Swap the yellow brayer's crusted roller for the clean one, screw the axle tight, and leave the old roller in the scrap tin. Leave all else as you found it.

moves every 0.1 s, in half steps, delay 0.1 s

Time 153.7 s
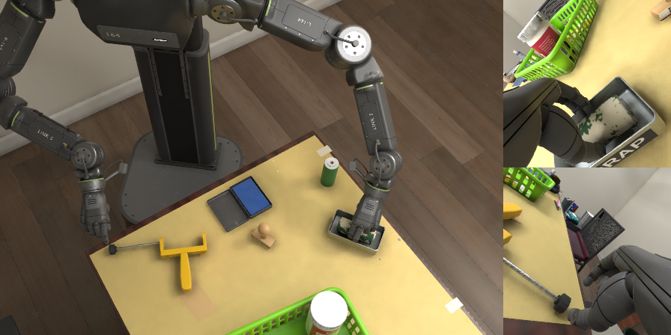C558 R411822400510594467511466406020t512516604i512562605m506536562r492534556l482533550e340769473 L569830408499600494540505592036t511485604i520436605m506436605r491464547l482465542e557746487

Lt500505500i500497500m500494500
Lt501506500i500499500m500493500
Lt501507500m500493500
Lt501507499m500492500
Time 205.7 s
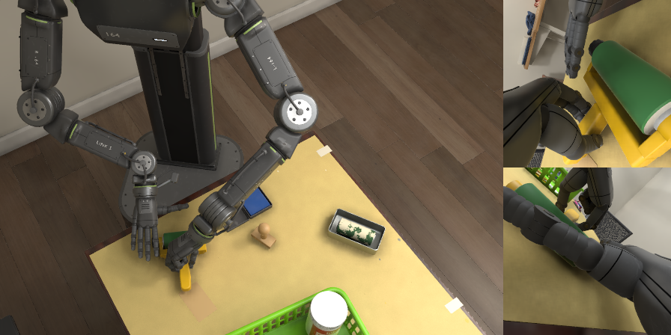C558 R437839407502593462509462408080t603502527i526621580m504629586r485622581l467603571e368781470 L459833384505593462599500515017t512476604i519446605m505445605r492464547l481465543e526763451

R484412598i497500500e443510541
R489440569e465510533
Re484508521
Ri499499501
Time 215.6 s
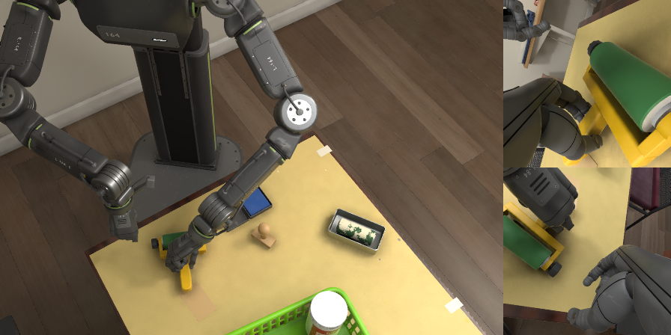C558 R429813401494591541513542410020t513516604i513562605m505537562r491534555l482533549e366747445 L459833383506592462599500515017t512476604i519447605m505446605r492464547l481465543e526763451

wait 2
R503502503492500499500i500501500
R505506506479500496500
R512516511457500494500
R520524518436500491500
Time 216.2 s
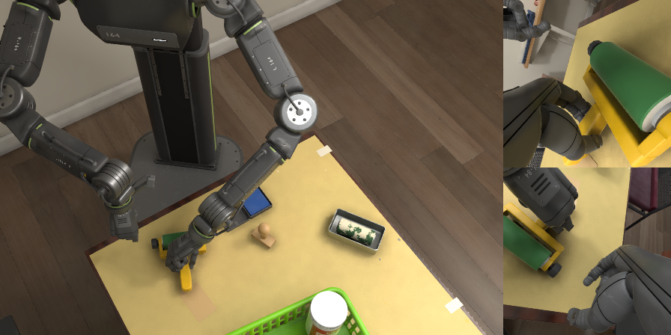C558 R429813401494592539513539409021t513516604i513563605m505537562r491534555l482533549e365747445 L459833383506592462599500515017t512476604i519447605m505446605r492464547l481465543e526763451

R526530523420498488500
R530532524411496485500
R533536527406496483500e488578546
R534538526406496483500e505588550
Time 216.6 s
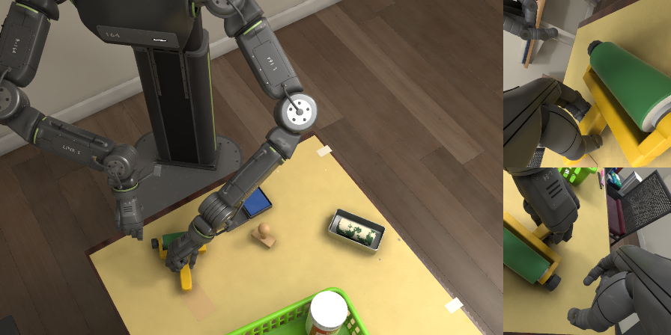C558 R432817402497600509514509401021t513516604i513563605m505537562r491534555l482533549e360753449 L459833383506592462599500515017t512476604i519447605m505446605r492464547l481465543e526763451

R531540519418496485500e518582547
R527540511433496488500e526572541
R518536503455498493500
R512528498
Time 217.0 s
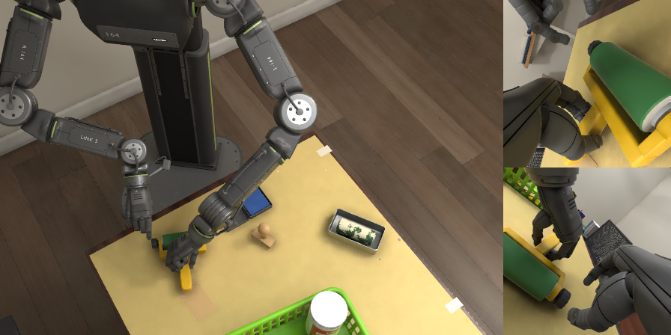C558 R437824403506592460514460409021t513516604i513563605m505537562r491534555l482533549e362765456 L459833383506592462599500515017t512476604i519447605m505446605r492464547l481465543e526763451

R505518496
hold
hold
hold
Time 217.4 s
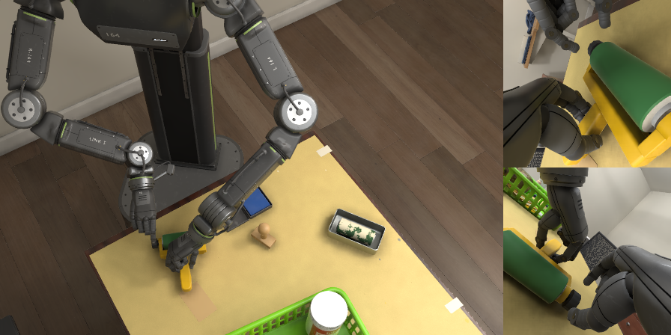C558 R439827403508587451514450414021t513516604i513563605m505537562r491534555l482533549e364769458 L459833383506592462599500515017t512476604i519447605m505446605r492464547l481465543e526763451

hold
R497504497
R496510493
R496518488
R497524487
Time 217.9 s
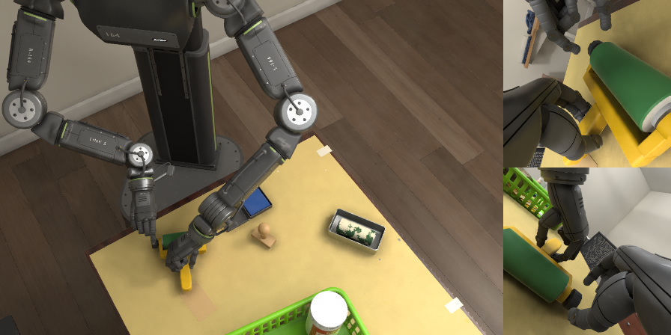C558 R439828402508587451514450414021t513516604i513563605m505537562r491534555l482533549e365769458 L459833383506592462599500515017t512476604i519447605m505446605r492464547l481465543e526763451

R497522487
R500518490
hold
hold
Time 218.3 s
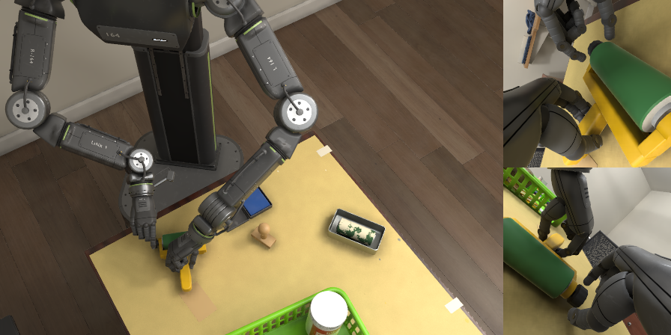C558 R438832400507587451514450414021t513516604i513563605m505537562r491534555l482533549e366771459 L459833383506592462599500515017t512476604i519447605m505446605r492464547l481465543e526763451

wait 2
Rt500502500i500498500
Rt500507500i500492500
hold
Rt501513497i502487497m500500499r500500499
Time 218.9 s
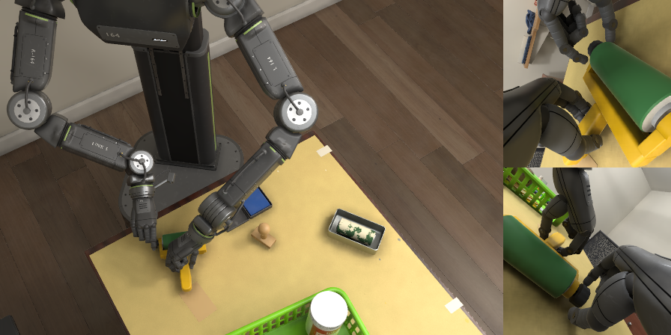C558 R439832400507587451514450414018t513518604i513561605m505537562r491534555l482533549e367771459 L459833383506592462599500515017t512476604i519447605m505446605r492464547l481465543e526763451

Rt503529489i505472488m500500497r500500498l501500498
Rt506543474i508459473
Rt507544471i509458470m500500497r500500497
R498500501t507545470i510458469m500500497l500500498
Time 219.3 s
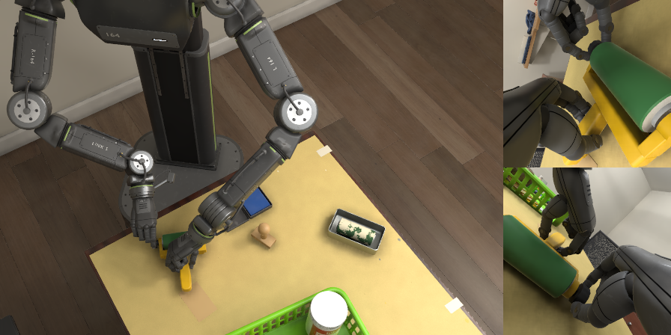C558 R439832400507587451514450414009t513524603i513555604m505537560r492534554l482533548e367771459 L459833383506592462599500515017t512476604i519447605m505446605r492464547l481465543e526763451

R499500498502500499500i510457469r500500498
R499500496511500501500t507543471i510456469m500500497r500500498l500500498
R499498493527500504500t507541472r500500498l501501498e499474480
R500496490550500508500
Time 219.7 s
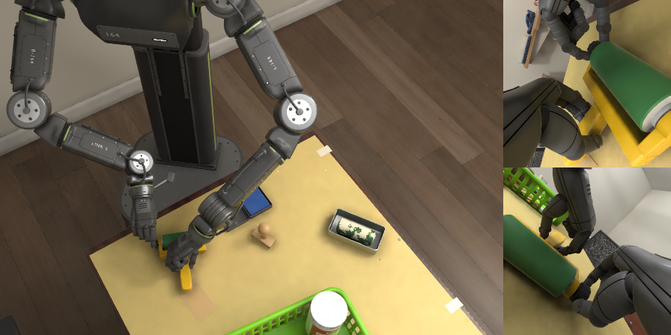C558 R438832400508587451514451414007t512527603i513557604m505537557r492533551l482533546e367771459 L459833383506592462599500515017t512476604i519446605m505446605r492464547l481465543e526763451

R501494486569500511500i511454468m500500498r500501498l500501498
R501496486583500513500e524430447
R503498485588500513500t508542471i510456470m500501498r500501498
R504500486591500514500i510457472l500501499
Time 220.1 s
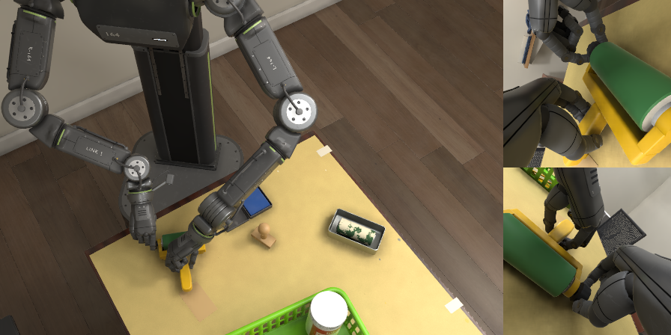C558 R438832399502598478515478404007t512526603i513556603m505537554r492534549l482534544e368764454 L459833383506592462599500515017t512475604i519446605m505446605r492464547l481465543e526763451

R506504485591500514500
R506504488581500511500t508543470i509459475r500501499
R505508493568498507500e583498494
R504510499545498502500e562510503
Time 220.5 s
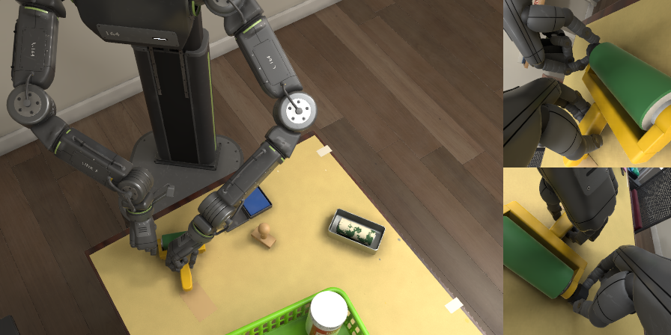C558 R438831398494597523515524404006t511527603i513554602m505538553r492535548l482535543e377755447 L459833384506592462599500515017t512476604i519446605m505446605r492464547l481465543e526763451

Rt509539473r500501499
Rt508532480i507465478r500501500
Rt507526485i506470483
Rt507519490i505477488m500500501l500499501
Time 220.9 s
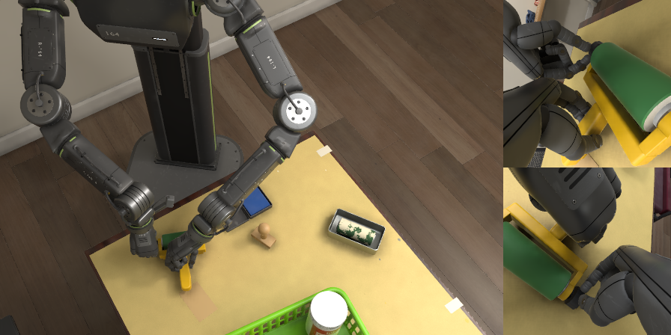C558 R439830397493591541515541410000t510536600i514548602m505538553r492536547l482535543e384755447 L459833384506592462599500515017t512475604i519446605m505446605r492464547l481465543e526762451

Rt506506498i501492497r500500501 Lt506472488
Rt504481510i496520511m500499509r500498508l501498507
Rt503477509i494531511
Rt501474507i494542509m500499506
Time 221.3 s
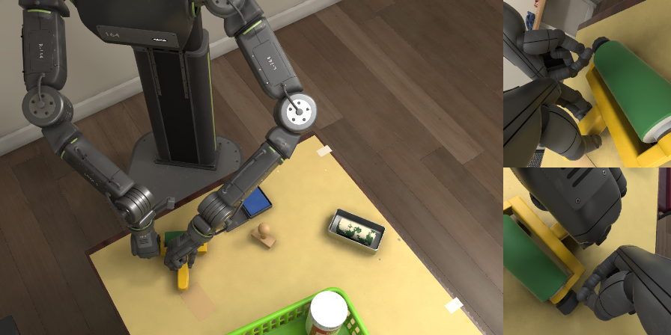C558 R439831397494591541515542410000t508543598i516534597m505537555r492535549l482534545e385756447 L459833384505593463599500515017t511475604i520447605m506444605r492464547l481465543e526763451

Ri494547506m500500503
Rt503488501i499519500
Rt505493500i501497499
Rt505495499i502492499
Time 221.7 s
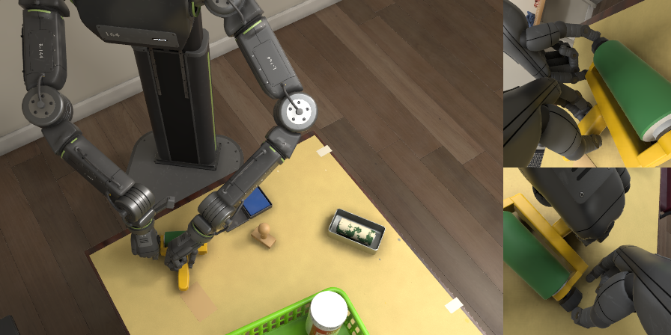C558 R439832398493591542515542411023t509518605i511572606m505536562r492534555l482533550e384756448 L459833384505593462599500515017t511475604i520447605m506445605r492464547l481465543e526762451

Rt504497499i501490499
Ri501495500
Rt500501500 Lt507471487
Rt498503501
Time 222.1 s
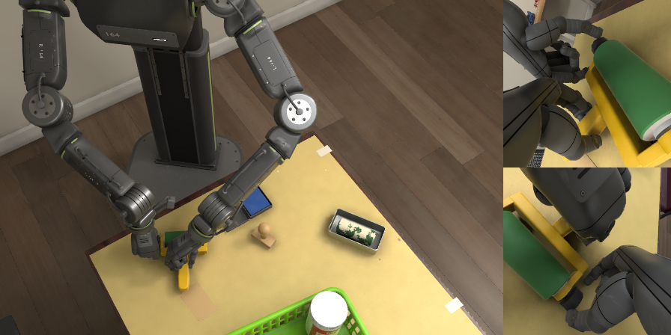C558 R439832398493591542515542411023t514514604i513563605m505536562r492534555l482533550e385756448 L459834384505593462599500515017t511475604i520447605m506445605r492464547l481465543e526762451

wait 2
R500498500
R500492497t500502500
R501484494
R498470491t500503499
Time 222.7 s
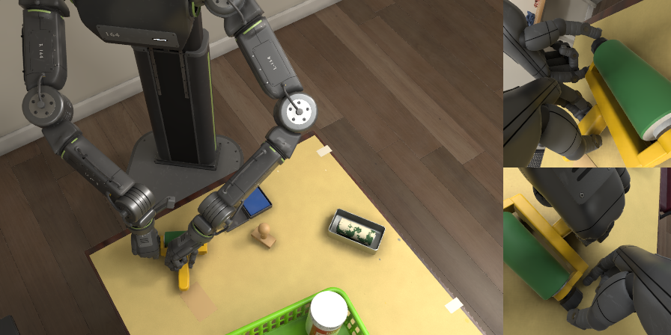C558 R439832398493591542515542411021t512515605i513563605m505536562r492534555l482533550e385756448 L459834384505593462599500515017t511475604i520447605m506445605r492464547l481465543e526762451

R492458491t500502499
R477446498t500500499
R464436506t500499500
R450428518 Lt508471488
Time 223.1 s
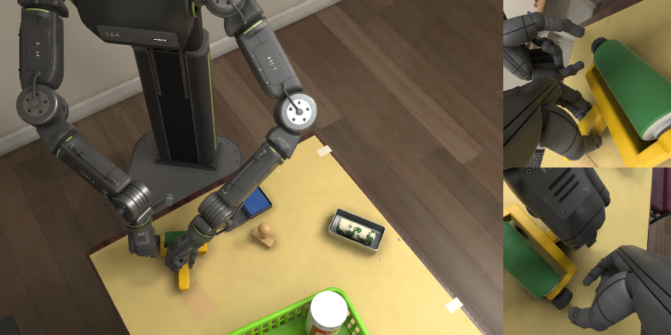C558 R438827396493591541515542411019t513518604i513563605m505536562r492534555l482533550e382754446 L459834384505593462599500515017t511475604i520447605m506445605r492464547l481465543e526762451

R445428521e416462491
R452438521e430462493
R464454516e451466494
R478474511
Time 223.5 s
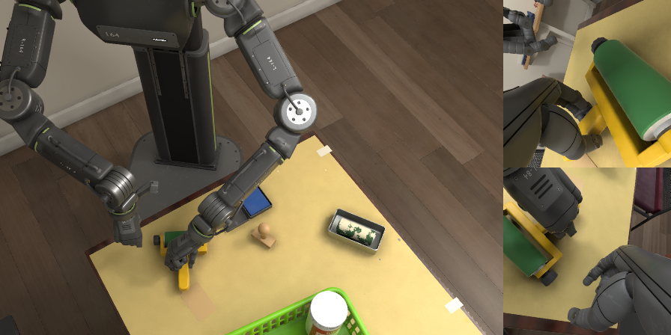C558 R430815399493591541515541410020t512517604i513563605m505536562r492534555l483533550e370749445 L459833384506593462599500515017t512475604i520447605m506445605r492464547l481465543e526763451

hold
hold
hold
hold
R504502505492502499500t500499500
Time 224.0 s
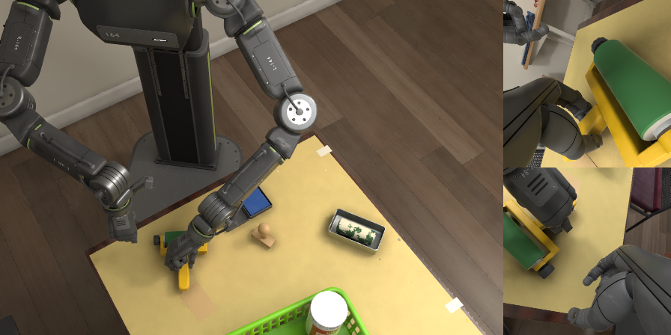C558 R428813400493591541515542411020t512517604i513563605m505536562r492534555l483533550e366746445 L459833384506593462599500515017t512475604i520447605m506445605r492464547l481465543e526763451

R508506509479502499500
R515516516456504497500
R522524524435506493500
R531530532420506490500
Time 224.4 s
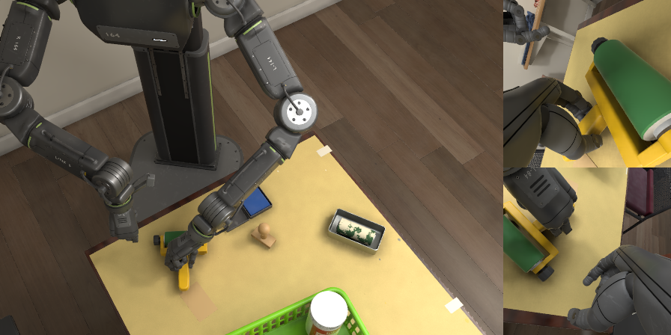C558 R429814400494594533514534407021t512516604i513563605m505536562r492534555l482533550e365747445 L459833384505593462599500515017t512475604i520447605m506445605r492464547l481465543e526763451

R538534537410506488500 Lt509471487
R543536537405506487500e507582541
R545538536405506485500e522600552
R541538528416506486500e531604560
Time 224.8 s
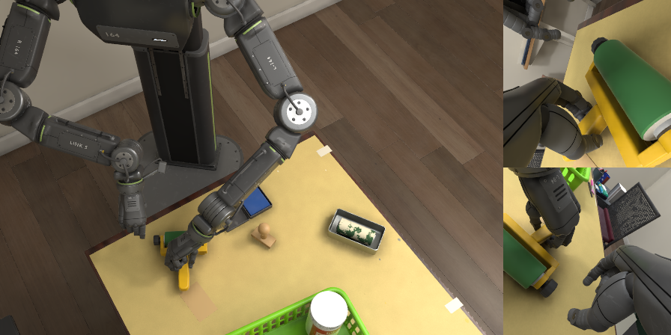C558 R434820403498600491511491401021t512516604i513563605m505536562r492534555l482533550e362755450 L459833384506592462599500515017t512475604i520447605m506445605r492464547l481465543e526763451

R534540519433504488500e535598562
R522536508455502493500e529574551
R510530500e520550538
R503520497e511528522
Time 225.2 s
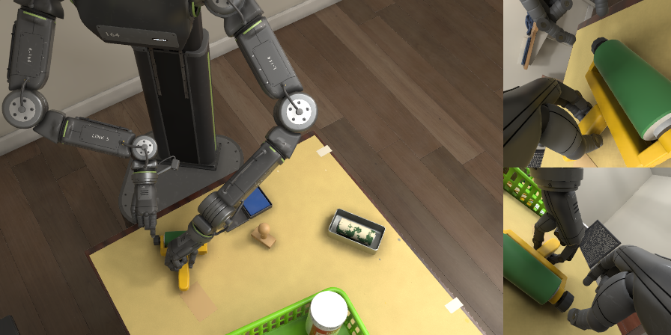C558 R439825405503589454507454411021t512516604i513563605m505536562r492534555l483533550e366770458 L459833384506592462599500514017t512475604i520447605m506445605r492464547l481465543e526762451

hold
hold
hold
hold
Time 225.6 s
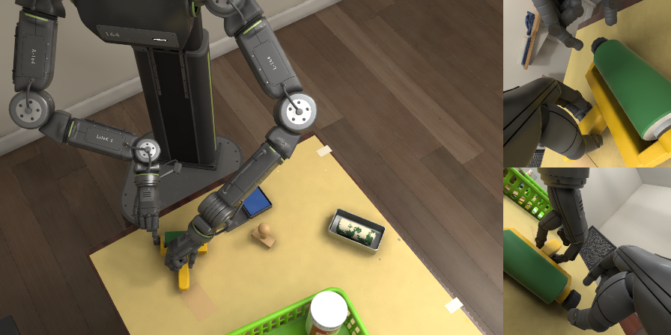C558 R440827405504587450507450414021t512516604i513563605m505536562r492534555l483533550e367773461 L459833384506592462599500514017t512475604i520447605m506445605r492464547l481465543e526762451

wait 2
R500504497
R499510493e505512509
R498518488e509518514
R497524484e510520518
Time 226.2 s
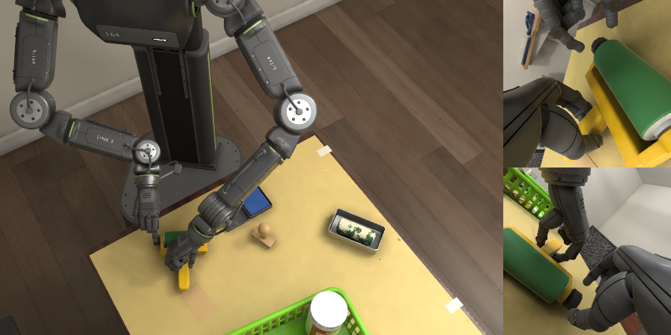C558 R440828404504587450507450414021t512516604i513563605m505536562r492534555l483533550e368773461 L459833384506592462599500514017t512475604i520447605m506445605r492464547l481465543e526762451

R497522487
R500520490
hold
hold
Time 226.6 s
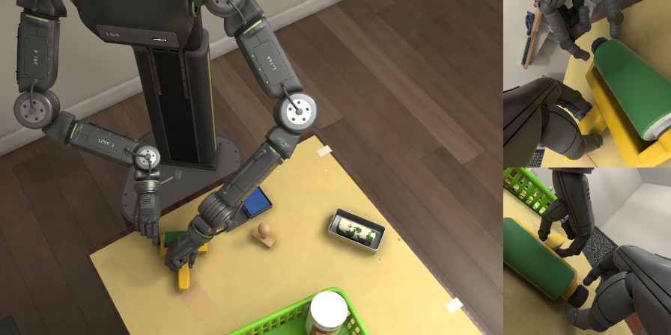C558 R440832402504587450507450414021t512516604i513563605m505536562r492534555l483533550e369776464 L459833384506592462599500514017t512475604i520447605m506445605r492464547l481465543e526762451

hold
hold
Rt500502500i500497500
Rt500508500i500492500
Rt500504500i500495500
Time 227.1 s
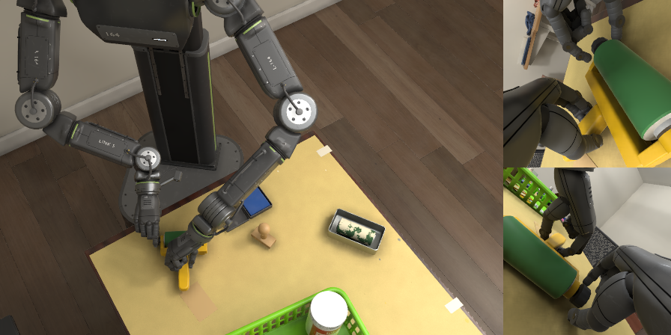C558 R440832402504587450507450414019t512517604i513561605m505536562r492534555l483533550e370776464 L459833384506592462599500514017t512475604i520447605m506445605r492464547l481465543e526762451

Rt501514497i501486496m500500499r500500499l500500499
Rt504530488i505470487m500500497r500500498l500500498
Rt507543474i509459472
Rt507545471i510458469m500500497r500500498l500500498
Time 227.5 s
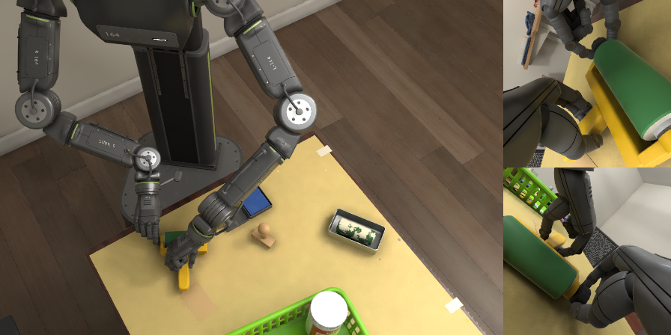C558 R440832402504587450507450414010t513523604i513555605m506536561r492534554l482533549e370776464 L459833384506592462599500514017t512475604i520447605m506445605r492464547l481465543e526762451

R498498501t507545470i510457468m500500497r500500498l501500498
R498498501503500500500t507544471r500500498
R499496498513500500500t507541472m500500497r500500498l501500498
R499496496528502503500t508539474i511453467r500500498l500500498
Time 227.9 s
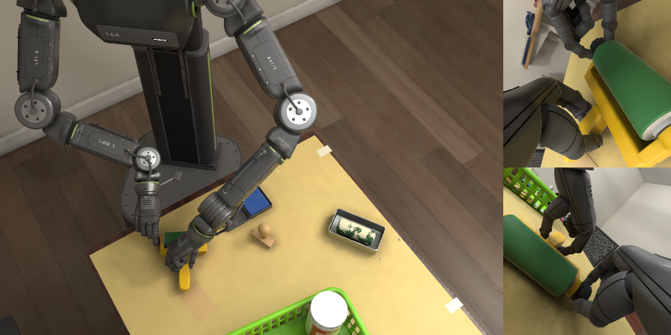C558 R440833402504587450507450413006t512528603i513558604m506537558r492534552l483533547e369776464 L459833384506592462599500515017t512476604i519447605m506445605r492464547l481465543e526762451

R500494490549502504500
R500494487569500506500m500500498r500500498l500500498e504456458
R501494486582500505500e514446447
R501496486589500505500t507541472i510455469m500500498r499501498l500501499e528442446
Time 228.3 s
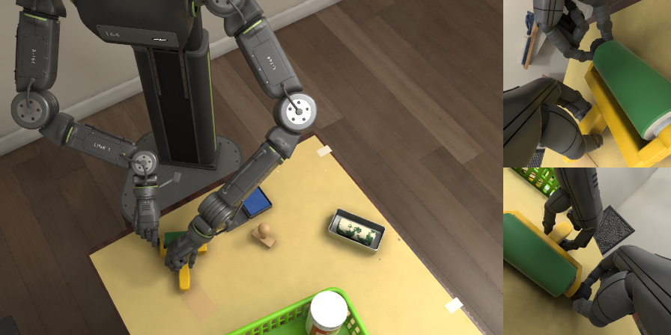C558 R439832401501596473507473404007t512527603i513557603m506537555r492534549l482533545e369773461 L459833384506592462599500515017t512475604i519447605m506445605r492464547l481465543e526762451

R501498486592500505500t507542471i510456471m500501498l500501499
R501504486592500505500
R502506490581498504500i509457473r500501499l500501499
R502510493567498503500
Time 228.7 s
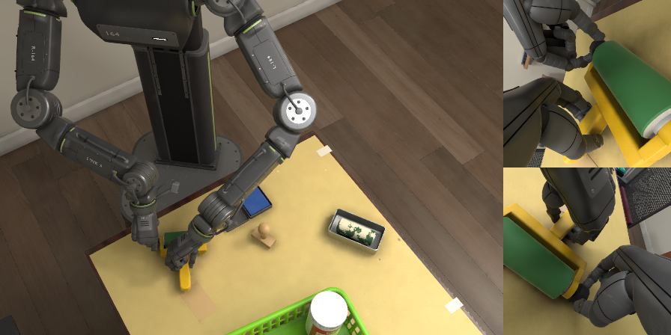C558 R439831400498598519506519402005t511528603i513555602m506538553r491535548l482534543e374765453 L459833384506592462599500515017t513476604i519447605m506445605r492464547l481465543e526762451

R502512499544500500500
R501514502526500500500t509533478i509460475r500501499
Rt507528483i507464480r500501500
Rt506524487i506468484m500500501
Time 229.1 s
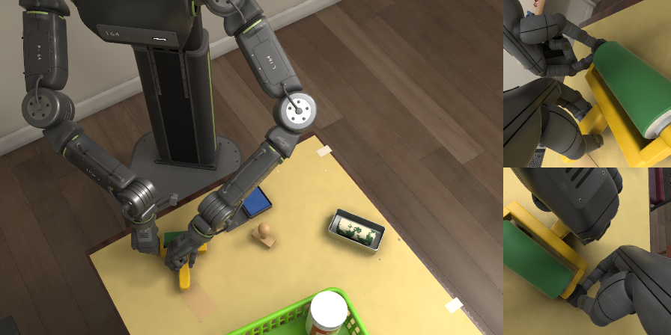C558 R440830399497592540506540409000t510534600i513554603m506538553r492536547l482535543e383761450 L459833384506592462599500515017t513476604i519447605m506445605r492464547l481465543e526762451

Rt505520490i505472487r500500501l500500501
Rt505516493i504478491m500500502r500499501
Rt504512496i503484494m500500502r500499502l500499502
Rt503510497i502486495l500500501
Rt503502500i501494499m500500503r500499502l500500501
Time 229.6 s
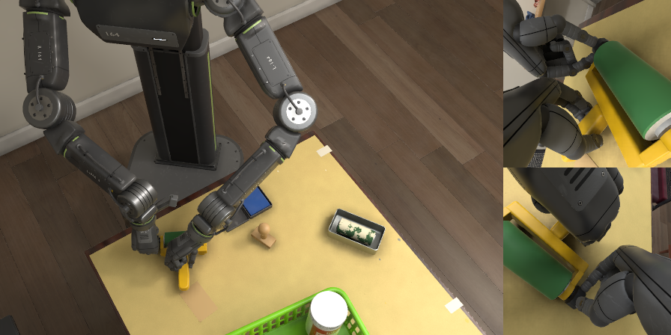C558 R440830399497591541507542409001t511531602i514551604m506537555r492535549l482534544e384761450 L459833384506592462599500514017t512476604i520447604m506445605r492464547l481465543e526762451

Rt502492502i500505501m500499506r500498503l501498503
Rt502487503i499511502m500500504r500499505l501498505
R499514508t502486502i499513501
Rt502489501i499510501m500500502
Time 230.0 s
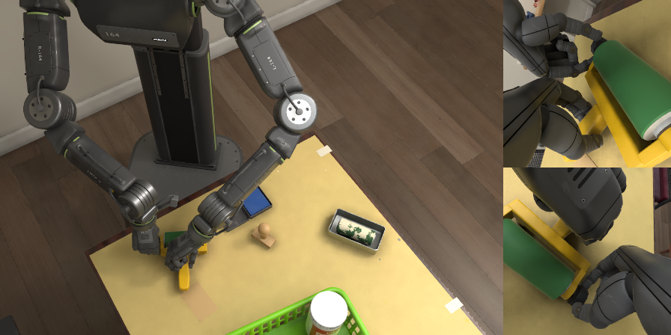C558 R440832400497591542507542410013t512521604i513558605m506537559r492534553l482532548e384761450 L459833384506592462599500514017t512476604i520447604m506445605r492464547l481465543e526763451

Rt501496500i500504500m500500503r500500502
Ri500499500l500500501
R498496501t499502500
R499492498
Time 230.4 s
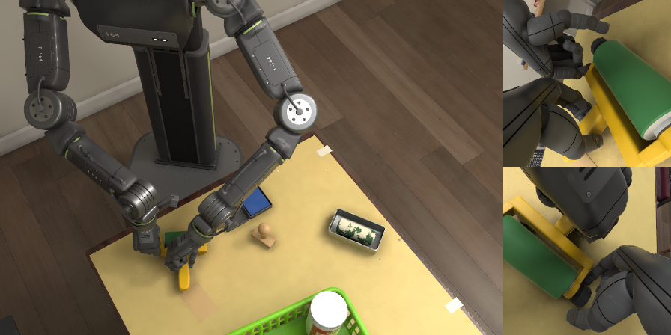C558 R440832400497591542507542410022t513515604i513563605m506537562r492534555l482532550e384762450 L459833384506592462599500514017t512476604i520447605m506445605r492464547l481465543e526762451

R498482494
R497470490e496474485
R491458492e484466480
R479446499e462462479
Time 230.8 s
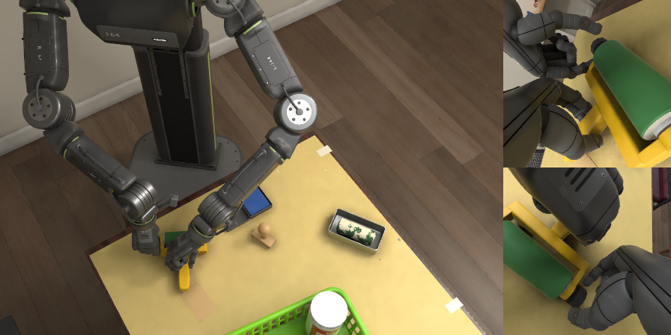C558 R440829399497591542507542410020t512517604i513562605m506537562r492534556l482532550e384760450 L459833384506592462599500514017t512476604i520447605m506445605r492464547l481465543e526762451

R465436511e438454478
R452428521e420442478
R449426526e418432479
R453438525e431438484
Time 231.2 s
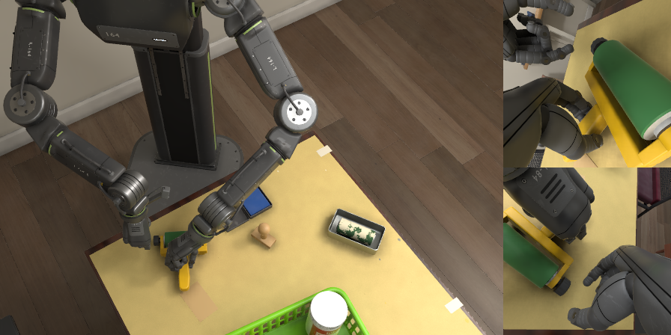C558 R435820400497591541507541409020t512517604i513562605m506537562r492534556l482532550e376754446 L459833384506592462599500514017t512476604i520447604m506445605r492464547l481465543e526762451

R465456521e451452491 Lt509470486i499512496
R477474513
R488488507
hold
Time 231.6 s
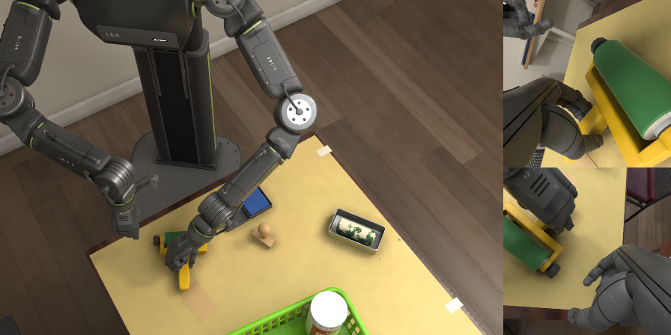C558 R430813403497591541507542409020t512517604i513562605m506537562r492534556l482532550e366746444 L459833384506592462599500515017t513475604i521447605m506445605r492464547l481465543e526763451

hold
hold
R493496504 L503504503
R488492507e486482499 L501498504
R473486514e469470500 L498490504500502500500
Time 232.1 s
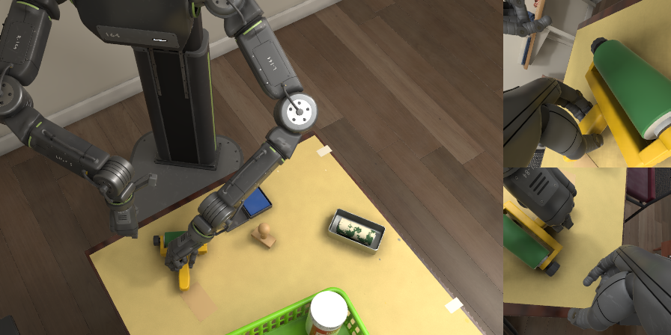C558 R429813403497591542507542410020t512517604i513562605m506537562r492534556l482532550e366745444 L459833384506593462599500514017t513475604i521447605m506445605r492464547l481465543e526763451

R461478522e457464501 L497482505500506500500
R447470530e444452504 L491480508500516500500
R438466535e439452508 L485482510500524500500i497514495
R437466536e436456513 L480488511500534500500t503471487i497515495
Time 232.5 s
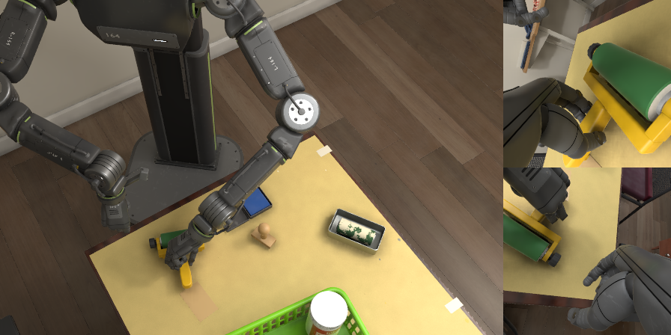C558 R424810406497591542507542409020t512517604i513562605m506537562r492534556l482532550e360740444 L459832384504593463599500510017t517475604i521445605m506446605r492464547l481465543e527762451

R441468535 L477492513500538500500
R453474528 L476496512500540500500
R465480521 L476496512501542502500
L476496512501542502500t501472487i498516494
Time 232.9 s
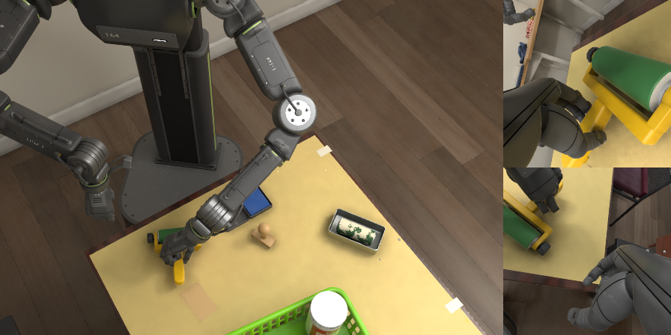C558 R415805411497591542507542409020t512517604i513562605m506537562r492534556l482532550e350734447 L455831386497593462600499491017t518475604i520445605m506446605r492464547l481465543e525761449

L476496512501542502500
L477498513500542500500t499472487
L477498513500542500500
L477498513500542500500
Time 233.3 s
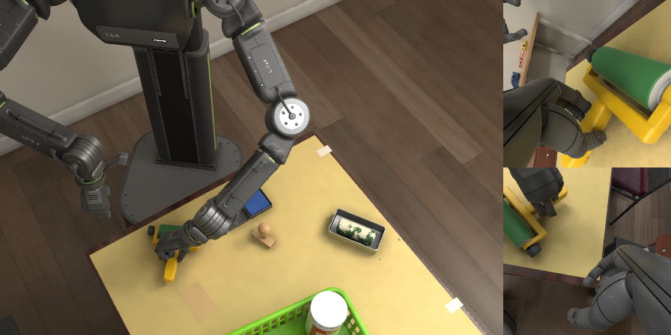C558 R413804412497591542507542410020t512517604i513562605m506537562r492534556l482532550e348733448 L452831387489593464595499469017t517475604i520445605m505446605r492464547l481465543e521762447

L477496513500544500500
L478496511500544500500t499472488m499513495
L476496512501542502500
L478498511501542502500
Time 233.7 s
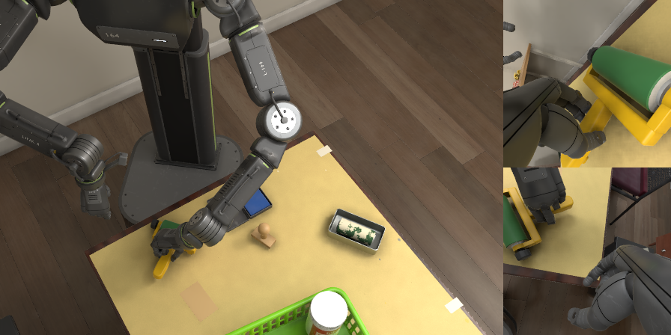C558 R413804412497591542507542410020t512517604i513562605m506537562r492534556l482532550e348733448 L448831389481593468586499448017t517474604i520445605m505446605r492464547l481465543e516763445

L479498512500540500500t499473487
L480498511500536500500
L485498510500528500500
hold
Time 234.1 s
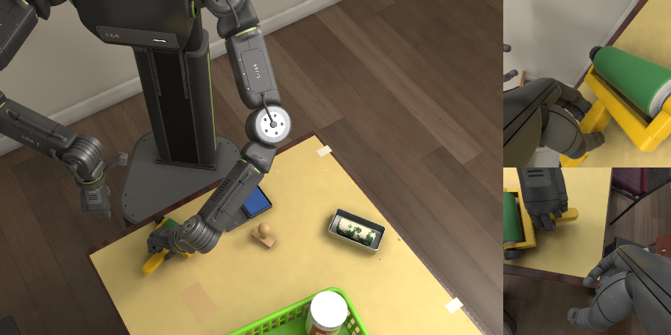C558 R413804412497591542507542410020t512517604i513562605m506537562r492534556l482532550e348733448 L445831390474593472573500432017t515475604i520445605m505445605r492464547l481465543e510764442

L494502505t499473488
L498506504500500497500
L500510503500496497500
L500512503499494498500
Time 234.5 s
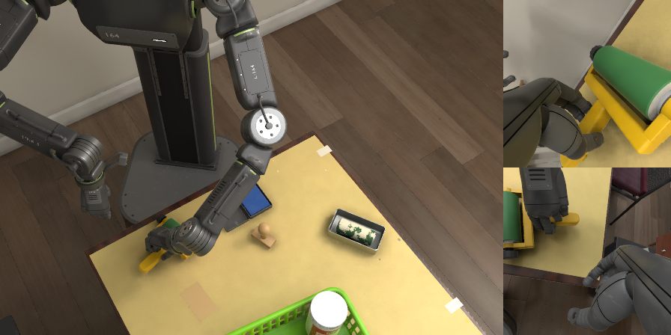C558 R413804412497591542507542410020t512517604i513562605m506537562r492534556l482532550e348733448 L444831391473593474570500429017t514475604i520445605m505445605r492464547l481465543e507764442

L500510503500494500500
L500506503
hold
hold
